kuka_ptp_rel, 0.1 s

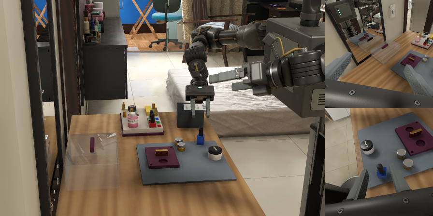R joints 70 61 -89 136 -34 -6 -108, 382 -133 957, 12 78 -61, 99 -16 -1, 44. L joints 19 72 33 126 -70 17 -106, 460 395 1244, 71 -62 -32, -70 -61 -38, 110. Torso joints 743. Base. Camera 801 1455 1577, -16 -93 -34, -99 16 1

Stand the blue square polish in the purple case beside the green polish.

R: PTP_REL {A1 -1.12, A2 -2.19, A3 -0.34, A4 -1.30, A5 0.38, A6 -1.05, A7 -0.95}
L: PTP_REL {A1 0.02, A2 0.03, A3 -0.17, A4 -0.14, A5 0.08, A6 -0.01, A7 -0.11}
